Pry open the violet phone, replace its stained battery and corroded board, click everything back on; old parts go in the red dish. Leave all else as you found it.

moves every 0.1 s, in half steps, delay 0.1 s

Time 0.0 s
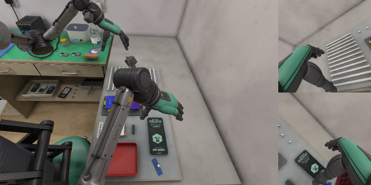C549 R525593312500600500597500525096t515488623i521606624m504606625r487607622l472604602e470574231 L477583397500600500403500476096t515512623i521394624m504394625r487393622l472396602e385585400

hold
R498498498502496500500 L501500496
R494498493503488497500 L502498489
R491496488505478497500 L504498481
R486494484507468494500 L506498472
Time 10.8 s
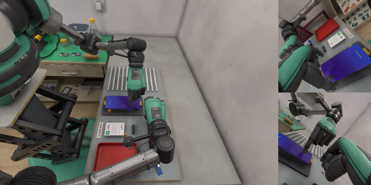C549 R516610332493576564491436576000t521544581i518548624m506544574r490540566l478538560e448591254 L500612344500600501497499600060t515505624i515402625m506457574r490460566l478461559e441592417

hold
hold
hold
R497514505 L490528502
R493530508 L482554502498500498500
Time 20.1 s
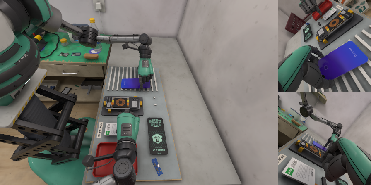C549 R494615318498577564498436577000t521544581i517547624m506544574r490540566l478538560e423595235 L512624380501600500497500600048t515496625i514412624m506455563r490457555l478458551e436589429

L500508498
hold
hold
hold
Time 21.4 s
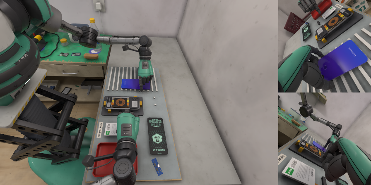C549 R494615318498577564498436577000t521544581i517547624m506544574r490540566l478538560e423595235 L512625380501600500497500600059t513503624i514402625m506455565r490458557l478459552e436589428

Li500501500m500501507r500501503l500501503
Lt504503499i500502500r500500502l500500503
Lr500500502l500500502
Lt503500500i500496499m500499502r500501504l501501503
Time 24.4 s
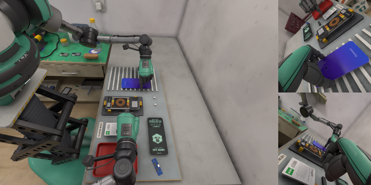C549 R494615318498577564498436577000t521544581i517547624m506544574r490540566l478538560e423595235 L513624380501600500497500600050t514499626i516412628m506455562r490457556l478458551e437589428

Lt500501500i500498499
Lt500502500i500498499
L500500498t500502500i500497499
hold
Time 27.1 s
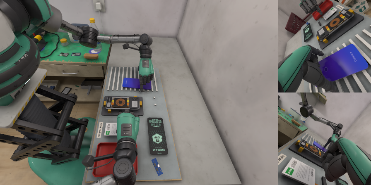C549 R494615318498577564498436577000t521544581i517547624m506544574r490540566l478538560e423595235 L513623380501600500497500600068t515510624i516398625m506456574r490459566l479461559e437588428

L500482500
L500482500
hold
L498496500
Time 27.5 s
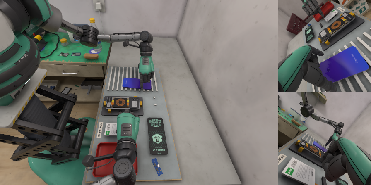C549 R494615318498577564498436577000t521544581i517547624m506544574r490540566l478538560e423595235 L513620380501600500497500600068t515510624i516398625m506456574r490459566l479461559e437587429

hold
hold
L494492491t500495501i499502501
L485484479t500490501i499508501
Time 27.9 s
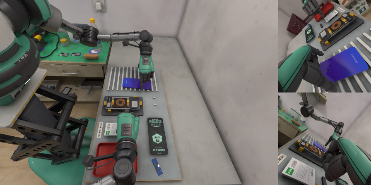C549 R494615318498577564498436577000t521544581i517547624m506544574r490540566l478538560e423595235 L512619380501600500496500600068t515510624i515398625m506456574r490459566l479461559e437587429

L474484463t500487500i500511500
L464488448500502502500t500489496i500511496
L459494441t500490491i500509491
L456496440t501488484i501511484
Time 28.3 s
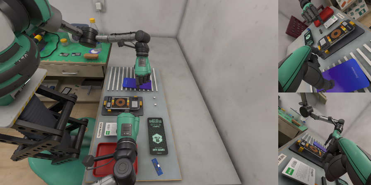C549 R494615318498577564498436577000t521544581i517547624m506544574r490540566l478538560e423595235 L506616371500600501497499600046t515495623i515412624m506456574r490459566l479461559e436589428

L457498442t501490494i500505498
L459498441t500491499i501509498m500500498r500500498l500499498
L459500441t499499495i500501494m500500501r500500501l501500500e490520482
L459498441500500500500t499497497i500504497m500500499r500501500
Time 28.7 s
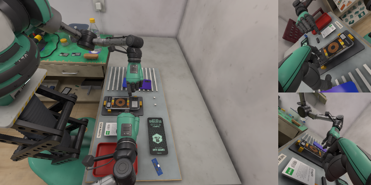C549 R494615318498577564498436577000t521544581i517547624m506544574r490540566l478538560e423595235 L496616357500600501497499600027t516482613i516424614m506456573r490459565l479461558e433593425

L456500440t500491496i501507498m500500497r500500498l500500498
L459504443t500503498i500498497m500500501r500500501l500500501
L471510459t500502500i500500498m500500501r500500501l500500501
L483516479t501497499i501504497m500500499r500500499l500499499
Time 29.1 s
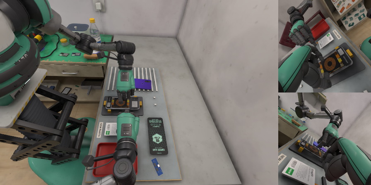C549 R494615318498577564498436577000t521544581i517547624m506544574r490540566l478538560e423595235 L488617346500600501497499600024t515480609i516425610m506456573r490460565l479461559e432596422

L492512491t500503499i499497500m500500501r500500501l500500501
Lt501497498i501502497m500500499r500500499l500500499
Lt500506499i499494499m500500502r500500501l500500501
Lt500504499l500500501
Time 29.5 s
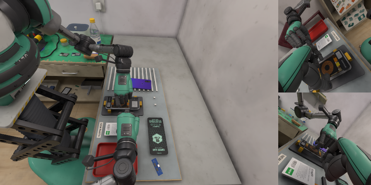C549 R494615318498577564498436577000t521544581i517547624m506544574r490540566l478538560e423595235 L487619344500600501497499600025t516481608i516426608m506456573r490460565l478461559e431597421

hold
hold
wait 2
L502500502
hold
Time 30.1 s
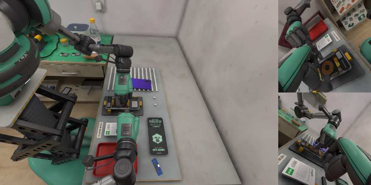C549 R494615318498577564498436577000t521544581i517547624m506544574r490540566l478538560e423595235 L487619344500600501497499600031t516485607i516422608m506456574r490460566l478461560e431597421

L500498500
hold
L500504498
L499514496502500500500
L499518496
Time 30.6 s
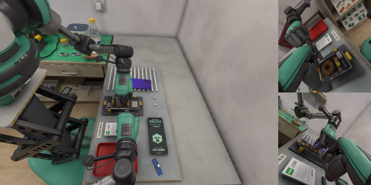C549 R494615318498577564498436577000t521544581i517547624m506544574r490540566l478538560e423595235 L487620344500600502497498600031t516485607i516422608m506456574r490460566l478461560e431597421

L498516498
L498514500
L500510500
L500506500
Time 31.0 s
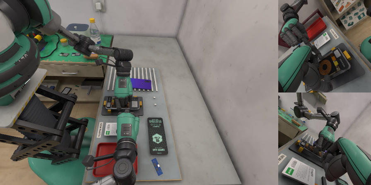C549 R494615318498577564498436577000t521544581i517547624m506544574r490540566l478538560e423595235 L487623344500600502497498600031t516485607i516422608m506456574r490460566l478461560e430598421

L500504498
L500502500
L498502502i500499501
L499502504i500498501
L500502502
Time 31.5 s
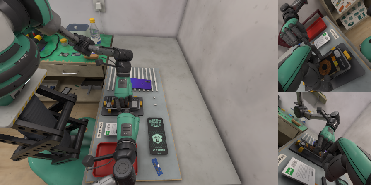C549 R494615318498577564498436577000t521544581i517547624m506544574r490540566l478538560e423595235 L487623344500600502497498600031t516485607i516421608m506456574r490460566l478461560e430598421

L500504500
hold
Li499499501
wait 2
Lt500496499i500502500
Lt500497500i500503500m500500499l501500499
Lt500496499i500505499m500500497r500500497l501500497
hold
Lt501495499i501505499m500500497r500500497l501500497
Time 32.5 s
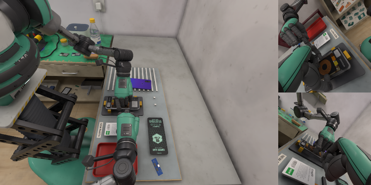C549 R494615318498577564498436577000t521544581i517547624m506544574r490540566l478538560e423595235 L487623344500600502497498600029t516483607i516423607m506456573r490460565l479461559e430598421

Lm500500497r500500497l500500497
Lm500500497
Lt500496499m500500497r500500497l500500498
hold
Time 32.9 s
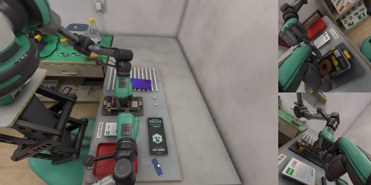C549 R494615318498577564498436577000t521544581i517547624m506544574r490540566l478538560e423595235 L487623344500600502497498600029t516483607i516422607m506456569r490460561l479461555e430598421

L498500500m500500497r500499498l500499498
hold
L500498500
L500496500m500499499r499499499l500499499
L500494500
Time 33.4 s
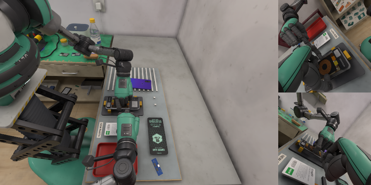C549 R494615318498577564498436577000t521544581i517547624m506544574r490540566l478538560e423595235 L487623344500600502497498600029t516483607i516422607m507456565r490459558l479460553e430598421

L500492500
L500490500
L498488500
L498494498t500495499i500503500r500499499
L500496500t500501500i499499501m500500506r500501505l500501504
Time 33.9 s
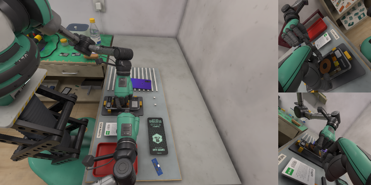C549 R494615318498577564498436577000t521544581i517547624m506544574r490540566l478538560e423595235 L487622344500600502497498600024t516480606i517427606m506455565r490458558l478459552e431597421

L500496500t500501500
L500492500m500500506
L500492500m500501505r500500502l500500502
Lr500500502
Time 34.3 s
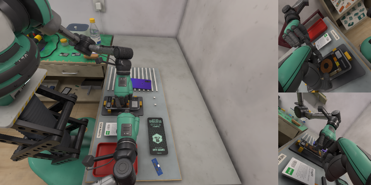C549 R494615318498577564498436577000t521544581i517547624m506544574r490540566l478538560e423595235 L487620344500600502497498600024t516480606i516426607m507455571r490459562l478460556e431597421

Lr500500502l501500502
Lt500503500i500497500r500500502
L500496500t499505501i499495501r500500502
L500492500t500504501l500500501
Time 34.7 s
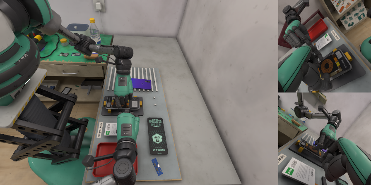C549 R494615318498577564498436577000t521544581i517547624m506544574r490540566l478538560e423595235 L487620344500600502497498600027t516482606i516424607m507456574r490459565l479460558e432597421

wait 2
Ll501501501
hold
L500500500
L499508496498498500500
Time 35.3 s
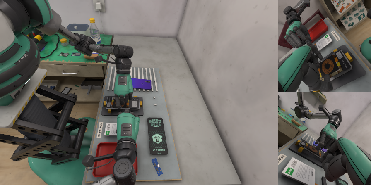C549 R494615318498577564498436577000t521544581i517547624m506544574r490540566l478538560e423595235 L487619344500600502497498600031t516484607i516421608m507456574r490460566l479461560e432597421

L496514493
L497516495
L500514498
L500512500
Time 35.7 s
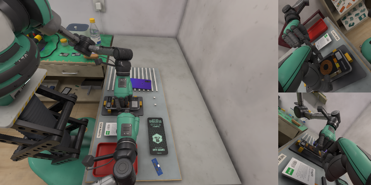C549 R494615318498577564498436577000t521544581i517547624m506544574r490540566l478538560e423595235 L487622343500600501497499600031t516484607i516421608m507456574r490460566l479461560e431598421

L500508500
hold
hold
Lt500496499i500505499
Lt500498500i500502500m500500499
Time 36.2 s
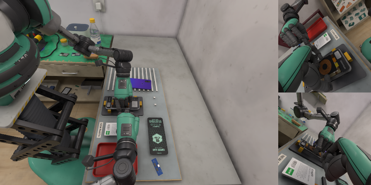C549 R494615318498577564498436577000t521544581i517547624m506544574r490540566l478538560e423595235 L487623343500600501497499600031t516484607i516421608m507456574r490460566l479461560e430598420

Lt500495499i501505498m500500497r500500497l500500498
Lt500494499i501506498l501500497
Lm500500497r500500497
Lt500493498i501508498m500500497r500500497l501499497
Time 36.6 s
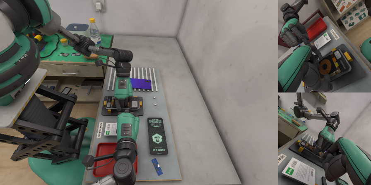C549 R494615318498577564498436577000t521544581i517547624m506544574r490540566l478538560e423595235 L487623343500600501497499600029t516483607i516423608m507456572r490460564l479461558e430598421

Lm500500497r500500497
Lm500500497l500500498
Lm500500497r500500497l500500498
hold
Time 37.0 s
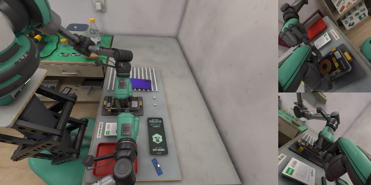C549 R494615318498577564498436577000t521544581i517547624m506544574r490540566l478538560e423595235 L487623343500600501497499600028t516482607i516422608m507456568r490460561l479460555e430598421

L500498500m500500497r500499497l500499498
L500496500
L500494500
L498494500m500499498r500499498l500499499
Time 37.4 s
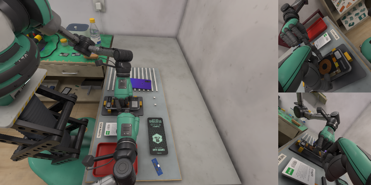C549 R494615318498577564498436577000t521544581i517547624m506544574r490540566l478538560e423595235 L487623343500600501497499600028t516482607i516422608m507456565r490459558l479460552e430598421

L498494500
L500494500
Lr499498499l500499499
L500496498
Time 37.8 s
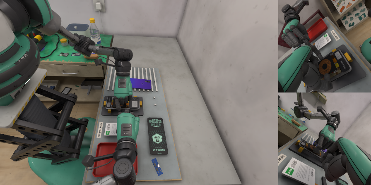C549 R494615318498577564498436577000t521544581i517547624m506544574r490540566l478538560e423595235 L487622343500600501497499600028t516482607i516422608m507455563r490458556l478459551e431598421

L500494500
L500492500
L500492500
L500494500
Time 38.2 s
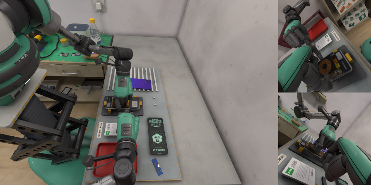C549 R494615318498577564498436577000t521544581i517547624m506544574r490540566l478538560e423595235 L487621343500600501496499600028t516482607i516422608m507455563r489457556l478458551e431597421

L500496500
hold
hold
hold
L491494516
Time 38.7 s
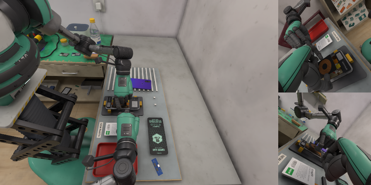C549 R494615318498577564498436577000t521544581i517547624m506544574r490540566l478538560e423595235 L487620343500600501496499600028t516482607i516422608m507455563r489457556l478458551e431597421

L482490539
L470492562
L462496580
L458498589
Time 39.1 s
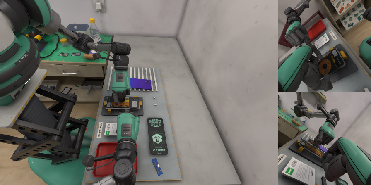C549 R494615318498577564498436577000t521544581i517547624m506544574r490540566l478538560e423595235 L482619352500600501497499600028t516482607i516422608m507455563r489457556l478458551e423595431

L458502589500502500500
L459512584
L464522579502502502500
L477532554
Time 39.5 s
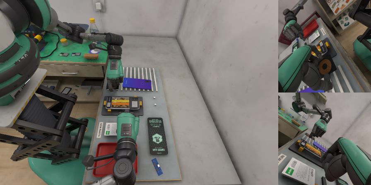C549 R494615318498577564498436577000t521544581i517547624m506544574r490540566l478538560e423595235 L474620369501600501497499600028t516482607i516422608m507455563r489457556l478458551e412589442

L489534525
L495522507
hold
L500502500
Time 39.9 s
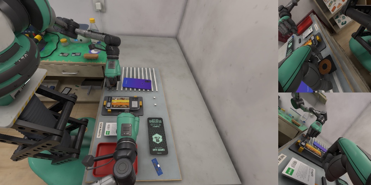C549 R494615318498577564498436577000t521544581i517547624m506544574r490540566l478538560e423595235 L471626376500600501498499600028t516482607i516422608m507455563r489457556l478458551e405586446

hold
hold
L500504500500502500500
L500508500
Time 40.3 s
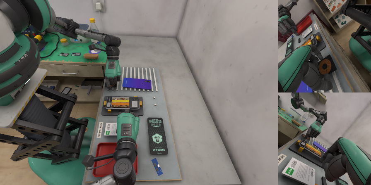C549 R494615318498577564498436577000t521544581i517547624m506544574r490540566l478538560e423595235 L471626376500600502498498600028t516482607i516422608m507455563r489457556l478458551e405586446

L500512500
L500512500
L500508500
L500506500
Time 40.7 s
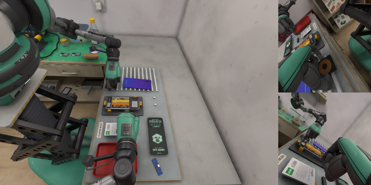C549 R494615318498577564498436577000t521544581i517547624m506544574r490540566l478538560e423595235 L471628376500600501499499600028t517482607i516422608m507455563r489457556l478458551e405587445

Lt499496498i501506498
L498504500m500500502r500501502l501501501
hold
Li501506499m500500503r500501503l501501503
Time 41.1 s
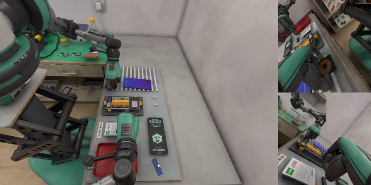C549 R494615318498577564498436577000t521544581i517547624m506544574r490540566l478538560e423595235 L471629376500600501499499600028t516482607i516422607m507455564r490457556l478458551e405587445

Lt499497499i501504500l500501501
Lt499499500i500502500m500500499r500500499l500500499
L500502500t500501500i500500501
Lt500501500i499498502
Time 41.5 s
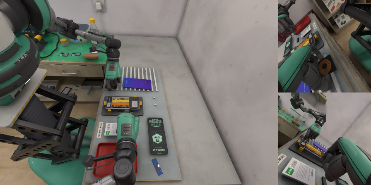C549 R494615318498577564498436577000t521544581i517547624m506544574r490540566l478538560e423595235 L471629376500600501499499600029t516482607i516422607m507455566r490458558l478459553e405587445

Lt500502501i499497504
Li499498503
hold
hold
hold
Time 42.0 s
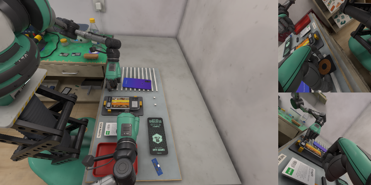C549 R494615318498577564498436577000t521544581i517547624m506544574r490540566l478538560e423595235 L471629376500600501499499600032t516485608i515419611m507455564r490458557l478459551e405587445

L500498500
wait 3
L500486500500496500500t500498500i501503500m500501510r500502509l501502508e496502499
L500472498500490500500t500491499i501510498m500501508r500502507l501502506
L503466495500478500500t501485497i503516495m500500503r500500503l501500503
